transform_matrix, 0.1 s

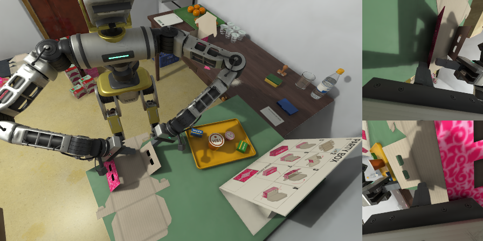R 386 -45 867, 0 71 -71, 0 -71 -71, 0. L 386 36 867, 0 -71 -71, 0 -71 71, 0. Base. Camera 735 -4 1570, -51 25 -82, 34 94 7
right matrix: 1.000 -0.001 -0.002 0.386 0.001 -0.705 0.709 -0.045 -0.002 -0.709 -0.705 0.867; gripper: 0.000
left matrix: 1.000 0.001 -0.003 0.386 -0.001 -0.706 -0.709 0.036 -0.003 0.709 -0.706 0.867; gripper: 0.000
base: 0.000 0.000 0.000

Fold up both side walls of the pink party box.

right matrix: 1.000 0.000 0.001 0.387 -0.001 -0.706 0.708 -0.042 0.001 -0.708 -0.706 0.860
left matrix: 1.000 0.000 0.000 0.387 0.000 -0.706 -0.709 0.033 0.000 0.709 -0.706 0.860
